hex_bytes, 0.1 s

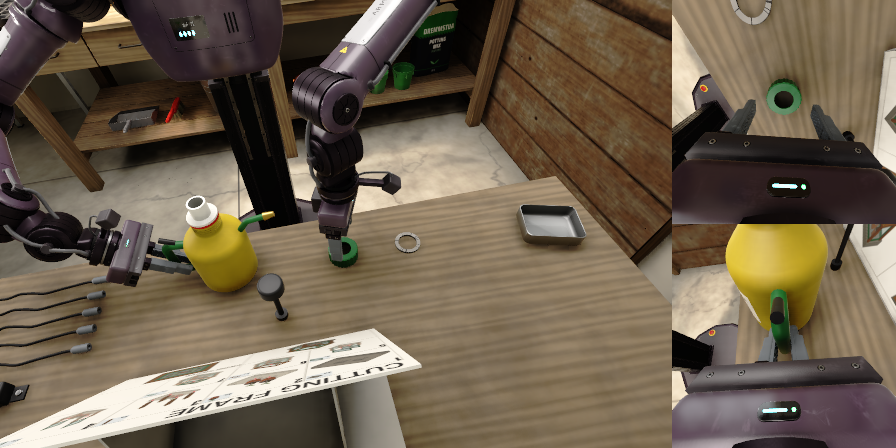R -327 551 380, 78 61 12, 15 0 -99, 16. L -23 529 415, 0 100 0, -21 0 -98, 80. Base. Camera 1375, -5 76 64, 100 6 0

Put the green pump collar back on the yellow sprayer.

800800800800800800FFF7FB800874800800800465800800800
